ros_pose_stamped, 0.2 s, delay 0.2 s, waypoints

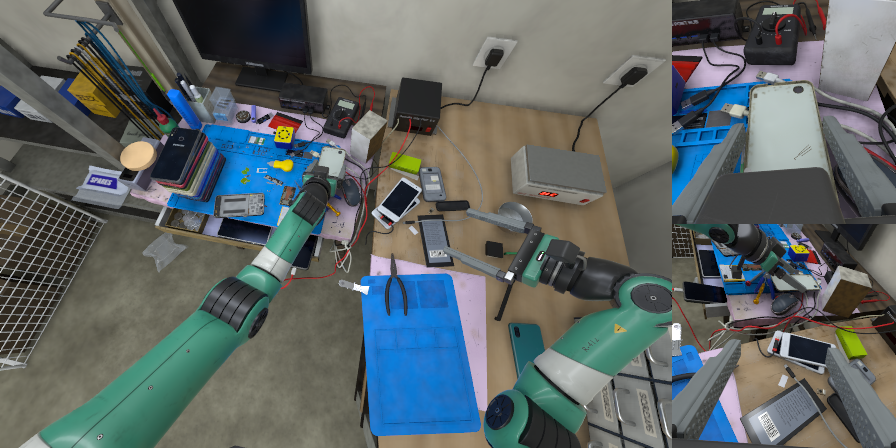R 492 -158 191, 31 80 -52, 95 -26 17, 80. L 645 180 35, 83 12 -55, 14 -99 0, 73. Base. Camera 253 19 663, 34 12 -93, 34 -94 0
right_pose: {position: {x: 0.4918, y: -0.1575, z: 0.1915}, orientation: {x: -0.667, y: -0.560, z: -0.431, w: 0.237}}
right_gripper: {position: 0.0800}
left_pose: {position: {x: 0.6445, y: 0.1803, z: 0.0353}, orientation: {x: -0.878, y: -0.061, z: -0.474, w: 0.033}}
left_gripper: {position: 0.0728}
base: {forward: 0.0000, left: 0.0000, turn_left: 0.000}

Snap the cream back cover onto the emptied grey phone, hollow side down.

right_pose: {position: {x: 0.4918, y: -0.1577, z: 0.1914}, orientation: {x: -0.670, y: -0.559, z: -0.429, w: 0.233}}
left_pose: {position: {x: 0.6403, y: 0.1895, z: 0.1059}, orientation: {x: -0.834, y: 0.023, z: -0.544, w: 0.090}}
left_gripper: {position: 0.0679}
base: {forward: 0.0000, left: 0.0002, turn_left: 0.000}
